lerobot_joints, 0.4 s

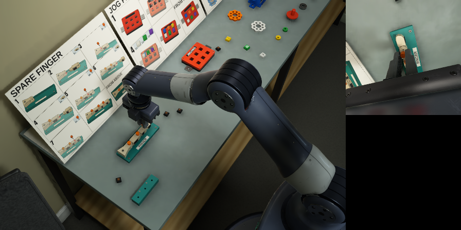R joints 3 59 59 -1 62 -88, 640 -30 62, 0 -1 -100, -100 8 0, 11. Torso joints 524. Base. Camera 195 517 1177, 28 -47 -84, -86 -52 0
{"j1.pos": 2.8, "j2.pos": 59.2, "j3.pos": 58.9, "j4.pos": -0.5, "j5.pos": 61.6, "j6.pos": -88.0, "grip.pos": 10, "t1.pos": 524.3, "forward.pos": 0.0, "left.pos": 0.0, "turn_left.pos": 0.0}

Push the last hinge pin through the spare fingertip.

{"j1.pos": 2.8, "j2.pos": 60.1, "j3.pos": 59.0, "j4.pos": -0.5, "j5.pos": 60.7, "j6.pos": -88.0, "grip.pos": 0, "t1.pos": 524.3, "forward.pos": 0.0, "left.pos": 0.1, "turn_left.pos": 0.0}
